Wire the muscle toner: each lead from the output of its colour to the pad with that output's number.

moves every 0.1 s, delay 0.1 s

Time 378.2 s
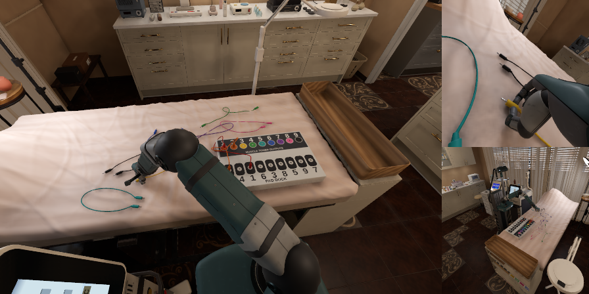C548 R406700372487599489440501580000t518534606i519554608m506544565e479583319 E488549

R501469500t502521487i506476482
R503462500501498499500m500500499
R507456502501497498500i506476481
R514454504502498497500
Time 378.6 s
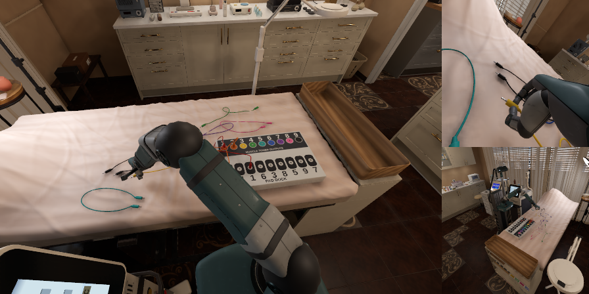C548 R407685372488599491438500579000t519534607i519554609m506545563e484571315 E488549

R522457506502499497500
R528461509502500497500
R532463510501502498500
R534464510501502498500
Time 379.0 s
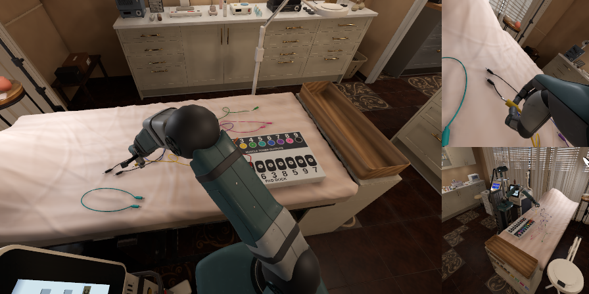C548 R417667375491599494437499578000t519534607i519554609m506545563e494558311 E488549

R535465510502502497500
R535465511502502497500
R535466511501502497500
R535465511501502497500
